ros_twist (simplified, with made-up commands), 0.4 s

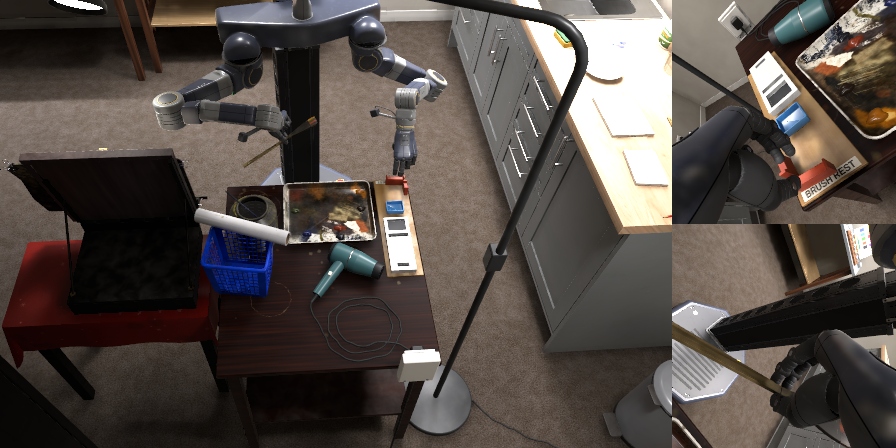R 273 -120 173, 1 41 -91, -99 -11 -6, 7, tips 14 36 124, 24 57 125, 7 60 125, -10 43 57, -21 40 53. L 413 240 93, 0 0 -100, -97 25 0, 21, tips 15 -29 124, 23 -65 125, 6 -64 125, -10 -40 66, -22 -39 60. Base. Camera 1636 -310 1505, -58 16 -79, 24 97 2

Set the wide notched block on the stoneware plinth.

right_twist: {linear: {x: 0.000, y: 0.000, z: 0.000}, angular: {x: 0.00, y: 0.00, z: 0.00}}
right_gripper: {position: 0.000}
right_thumb: {thumb_x: 0.000, thumb_y: 0.000, thumb_z: 0.000}
right_index: {index_x: 0.000, index_y: 0.000, index_z: 0.000}
right_middle: {middle_x: 0.000, middle_y: 0.000, middle_z: 0.000}
right_ring: {ring_x: 0.000, ring_y: 0.000, ring_z: 0.000}
right_little: {little_x: 0.000, little_y: 0.000, little_z: 0.000}
left_twist: {linear: {x: -0.003, y: 0.000, z: -0.053}, angular: {x: 0.00, y: 0.00, z: 0.00}}
left_gripper: {position: 0.021}
left_thumb: {thumb_x: 0.000, thumb_y: 0.000, thumb_z: 0.000}
left_index: {index_x: 0.000, index_y: 0.000, index_z: 0.000}
left_middle: {middle_x: 0.000, middle_y: 0.000, middle_z: 0.000}
left_ring: {ring_x: 0.000, ring_y: 0.000, ring_z: 0.000}
left_little: {little_x: 0.000, little_y: 0.000, little_z: 0.000}
cmd_vel: {linear: {x: 0.000, y: 0.000}, angular: {z: 0.000}}
